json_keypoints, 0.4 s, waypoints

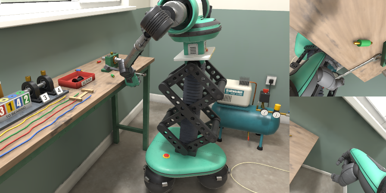R 418 -348 966, 6 -1 -100, 98 -17 6, 17, tips 15 24 125, 15 69 125, 6 44 75, -10 40 66, -21 39 60. L 281 190 802, 9 -100 1, -1 1 100, 34, tips 15 -22 125, 24 -71 125, 6 -71 125, -10 -40 66, -21 -39 60. Base. Camera -233 1350 1227, 33 -85 -40, -93 -36 1
{"right": {"points": [410.9, -347.1, 1085.7, 399.7, -345.3, 964.8, 435.9, -351.6, 967.0], "thumb": [15.2, 24.4, 124.6], "index": [15.0, 68.9, 125.2], "middle": [6.1, 43.6, 74.7], "ring": [-9.9, 39.9, 66.5], "little": [-20.9, 38.7, 59.7]}, "left": {"points": [270.7, 309.9, 801.6, 280.9, 190.5, 829.4, 281.6, 190.2, 775.4], "thumb": [14.7, -22.5, 124.6], "index": [23.6, -71.5, 125.5], "middle": [6.3, -71.4, 125.2], "ring": [-10.0, -40.1, 65.8], "little": [-21.3, -38.6, 60.0]}, "base": [0.0, 0.0, 0.000]}

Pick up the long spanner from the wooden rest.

{"right": {"points": [410.7, -347.3, 1085.7, 399.6, -345.5, 964.9, 435.7, -351.8, 967.0], "thumb": [15.3, 24.5, 123.8], "index": [14.7, 69.1, 125.2], "middle": [6.0, 43.6, 74.7], "ring": [-9.9, 40.0, 66.6], "little": [-21.4, 38.7, 59.5]}, "left": {"points": [270.6, 276.4, 804.8, 280.8, 157.0, 832.2, 281.5, 156.8, 778.4], "thumb": [14.8, -22.6, 124.6], "middle": [6.2, -71.0, 125.2], "ring": [-10.1, -40.1, 65.9], "little": [-20.9, -38.6, 60.1]}, "base": [0.1, 0.1, 0.000]}
